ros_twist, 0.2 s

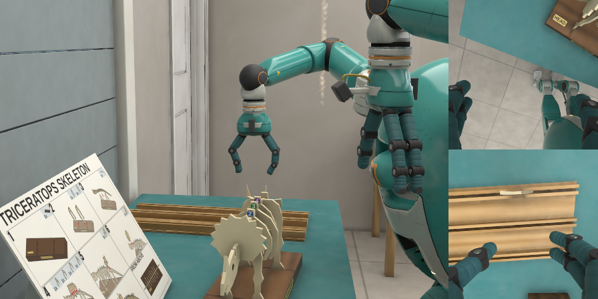R 338 -407 154, -2 1 -100, -93 37 3, 67, tips 0 -43 145, 12 41 147, -12 41 147. L 312 297 299, -1 -1 -100, 0 -100 1, 126, tips 0 75 145, 12 -74 147, -12 -74 147. Base. Camera 689 1082 485, -18 -97 -18, -98 18 0

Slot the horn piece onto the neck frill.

right_twist: {linear: {x: -0.058, y: -0.204, z: -0.063}, angular: {x: 0.00, y: 0.01, z: -0.56}}
right_gripper: {position: 0.067}
right_thumb: {thumb_x: 0.000, thumb_y: 0.000, thumb_z: 0.000}
right_index: {index_x: 0.000, index_y: 0.000, index_z: 0.000}
right_middle: {middle_x: 0.000, middle_y: 0.000, middle_z: 0.000}
left_twist: {linear: {x: 0.000, y: 0.000, z: 0.000}, angular: {x: 0.00, y: 0.00, z: 0.00}}
left_gripper: {position: 0.126}
left_thumb: {thumb_x: 0.000, thumb_y: 0.000, thumb_z: 0.000}
left_index: {index_x: 0.000, index_y: 0.000, index_z: 0.000}
left_middle: {middle_x: 0.000, middle_y: 0.000, middle_z: 0.000}
cmd_vel: {linear: {x: 0.000, y: 0.000}, angular: {z: 0.00}}
